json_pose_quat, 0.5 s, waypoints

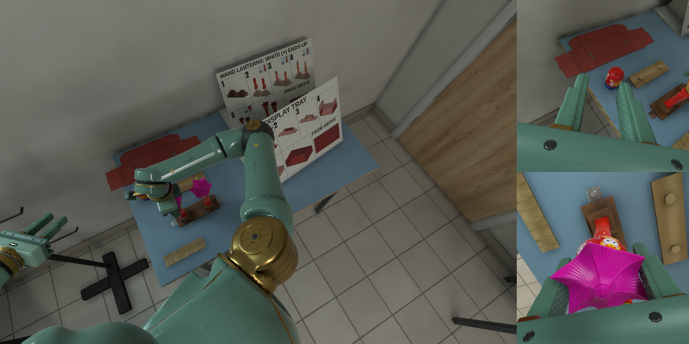R 378 -213 167, 0 -1 -100, 89 -46 1, 60. L 529 19 300, 38 -75 -54, -89 -45 0, 30. Base. Camera 23 -175 997, 24 -33 -91, -78 -63 3
{"right": {"position": [0.378, -0.213, 0.167], "rotation": [0.004, 0.854, 0.520, 0.000], "gripper": 0.060}, "left": {"position": [0.529, 0.019, 0.300], "rotation": [0.254, 0.747, -0.459, 0.409], "gripper": 0.030}, "base": [0.000, 0.000, 0.000]}

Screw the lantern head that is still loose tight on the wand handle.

{"right": {"position": [0.377, -0.212, 0.165], "rotation": [0.001, 0.993, 0.121, -0.002], "gripper": 0.050}}
